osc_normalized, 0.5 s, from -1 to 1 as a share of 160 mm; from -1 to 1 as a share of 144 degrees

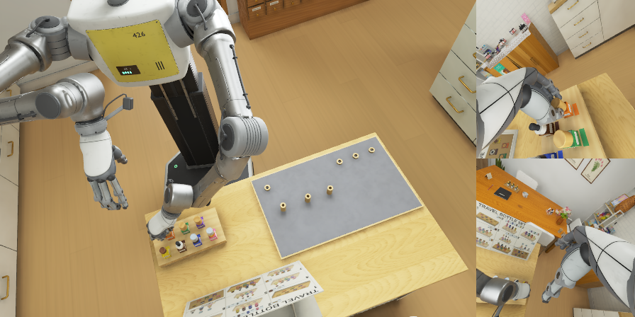R 562 10 548, 0 0 -100, 100 0 0, 104, tips 9 -10 133, 25 112 135, 7 113 135, -11 113 131. L 537 -31 93, 1 0 -100, -46 89 0, 16, tips 16 -34 134, 26 -68 135, 7 -66 135, -11 -46 61. Base. Camera 951 365 1253, -51 -9 -86, 5 99 -13

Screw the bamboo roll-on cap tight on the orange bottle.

[0.001, 0.001, 0.000, 0.000, 0.000, 0.000, -1.00, 0.000, 0.000, 0.000, 0.000, 0.000, 0.000, 0.000, 0.000, 0.000, 0.000, 0.000, 0.000, -0.001, 0.010, -0.009, 0.003, -0.001, -0.402, 0.97, 0.000, 0.041, 0.015, 0.001, -0.019, 0.003, 0.001, -0.017, 0.005, 0.000, 0.000, 0.000, 0.000, 0.000, 0.000]
